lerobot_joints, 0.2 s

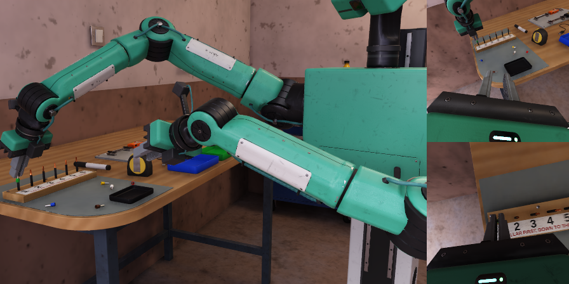R joints -41 129 8 76 -83 60 -89, 606 -719 910, 7 -51 -86, -99 -15 1, 4. L joints 72 -7 -66 81 -96 47 -40, 517 -350 988, -6 -91 -41, -91 22 -34, 22. Torso joints 503. Camera 1104 266 1179, -79 -59 -19, -60 80 0
{"right_j1.pos": -41.0, "right_j2.pos": 129.4, "right_j3.pos": 7.8, "right_j4.pos": 76.1, "right_j5.pos": -82.9, "right_j6.pos": 60.5, "right_j7.pos": -88.5, "right_grip.pos": 4, "left_j1.pos": 72.2, "left_j2.pos": -7.3, "left_j3.pos": -66.4, "left_j4.pos": 81.0, "left_j5.pos": -96.2, "left_j6.pos": 47.4, "left_j7.pos": -39.8, "left_grip.pos": 20, "t1.pos": 502.7}

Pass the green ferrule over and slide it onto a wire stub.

{"right_j1.pos": -40.9, "right_j2.pos": 129.4, "right_j3.pos": 7.7, "right_j4.pos": 76.2, "right_j5.pos": -82.9, "right_j6.pos": 60.5, "right_j7.pos": -88.5, "right_grip.pos": 20, "left_j1.pos": 72.2, "left_j2.pos": -7.3, "left_j3.pos": -66.4, "left_j4.pos": 81.0, "left_j5.pos": -96.2, "left_j6.pos": 47.4, "left_j7.pos": -39.8, "left_grip.pos": 20, "t1.pos": 502.6}
